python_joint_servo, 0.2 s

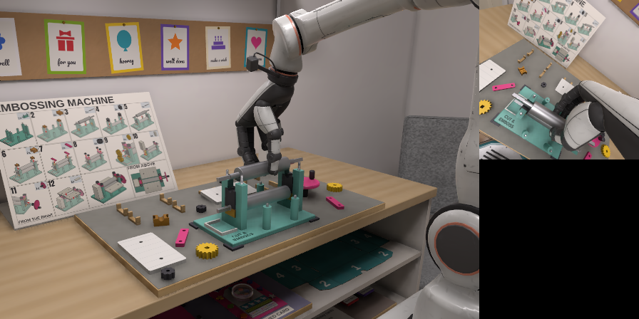R joints 3 -5 111 -15 65 -22, 521 6 140, -32 2 -95, 95 1 -32, 23, tips 20 44 176, 34 88 179, 8 89 177, -14 60 80, -31 59 72. Torso joints 419. Base. Camera -160 634 415, 75 -61 -27, -63 -78 2
arm.servo_j([0.054, -0.084, 1.931, -0.264, 1.140, -0.379])
arm.gripper.move(0.023)
arm.move_thumb(0.020, 0.044, 0.176)
arm.move_index(0.034, 0.088, 0.179)
arm.move_middle(0.008, 0.089, 0.177)
arm.move_ring(-0.014, 0.060, 0.080)
arm.move_little(-0.031, 0.059, 0.072)
torso.move(0.419)
base.move(0.000, 0.000, 0.000)

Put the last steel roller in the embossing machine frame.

arm.servo_j([0.055, -0.055, 1.914, -0.270, 1.163, -0.388])
arm.gripper.move(0.009)
arm.move_thumb(0.024, 0.075, 0.166)
arm.move_index(0.031, 0.071, 0.173)
arm.move_middle(0.008, 0.076, 0.172)
arm.move_ring(-0.015, 0.060, 0.080)
arm.move_little(-0.030, 0.058, 0.073)
